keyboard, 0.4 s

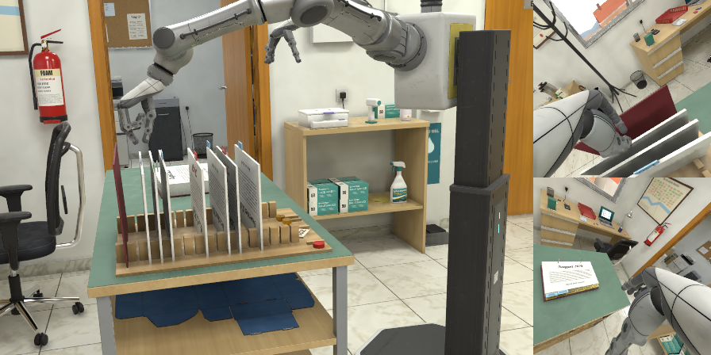R 53 50 2036, 0 100 0, -81 0 58, 104, tips 9 -10 133, 25 112 135, 7 113 135, -11 113 131. L -317 210 1379, 4 100 1, 96 -5 27, 0, tips 17 -39 134, 17 -63 135, 7 -47 80, -11 -44 71. Base. Camera 1333, -1 23 97, 100 3 0

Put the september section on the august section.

L> d2 f13 s17 k1 e2 j2 x1
